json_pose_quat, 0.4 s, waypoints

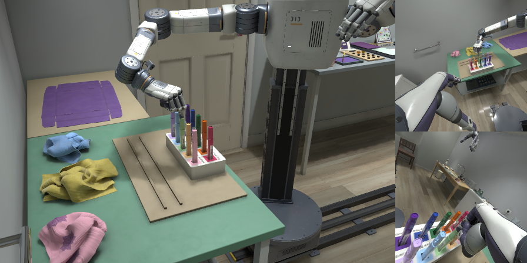R 445 -437 981, 2 36 -93, 28 90 35, 0, tips 21 44 80, 17 50 125, 6 43 74, -10 40 66, -22 39 59. L 399 81 1254, -30 -17 -94, -60 80 5, 96, tips 15 12 123, 21 -106 124, 4 -106 125, -13 -107 122, -28 -104 102. Base. Camera 1503 -285 1456, -89 -8 -45, -9 100 0
{"right": {"position": [0.445, -0.437, 0.981], "rotation": [0.018, -0.141, -0.973, -0.180], "gripper": 0.000, "thumb": [0.021, 0.044, 0.080], "index": [0.017, 0.050, 0.125], "middle": [0.006, 0.043, 0.074], "ring": [-0.010, 0.040, 0.066], "little": [-0.022, 0.039, 0.059]}, "left": {"position": [0.399, 0.081, 1.254], "rotation": [0.174, 0.317, -0.932, 0.030], "gripper": 0.096, "thumb": [0.015, 0.012, 0.123], "index": [0.021, -0.106, 0.124], "middle": [0.004, -0.106, 0.125], "ring": [-0.013, -0.107, 0.122], "little": [-0.028, -0.104, 0.102]}, "base": [0.000, 0.000, 0.000]}

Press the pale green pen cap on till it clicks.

{"right": {"position": [0.436, -0.437, 0.996], "rotation": [0.022, -0.141, -0.974, -0.174], "index": [0.017, 0.046, 0.124], "ring": [-0.010, 0.040, 0.067], "little": [-0.022, 0.038, 0.060]}, "left": {"position": [0.401, 0.079, 1.254], "rotation": [0.172, 0.318, -0.932, 0.028]}}
